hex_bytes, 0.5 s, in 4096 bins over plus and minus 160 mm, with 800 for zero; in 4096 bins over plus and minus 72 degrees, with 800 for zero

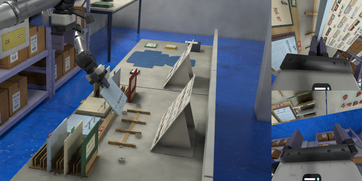R -230 322 1369, 0 100 0, -20 0 -98, 94. L -110 663 1937, 66 75 -3, 73 -65 -18, 6. Base. Camera 862, 2 33 94, 100 -6 0

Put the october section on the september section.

80080080080080080000048852E6F261D7E47BDFFF800800800
